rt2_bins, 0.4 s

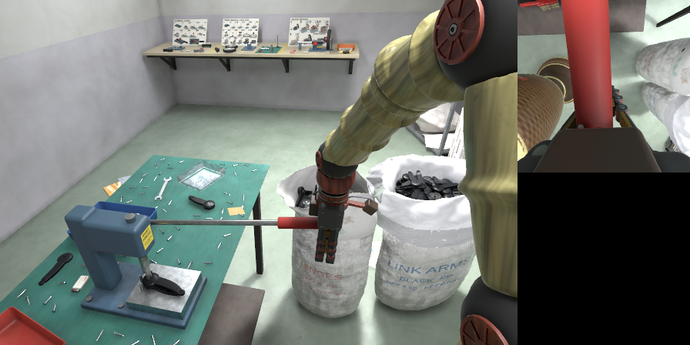R 322 -329 936, 5 -6 -100, 33 -94 8, 18. Base. Camera 124 233 1532, 48 -70 -53, -84 -54 -4

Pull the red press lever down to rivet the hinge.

0 132 125 130 126 125 128 221 128 128 128
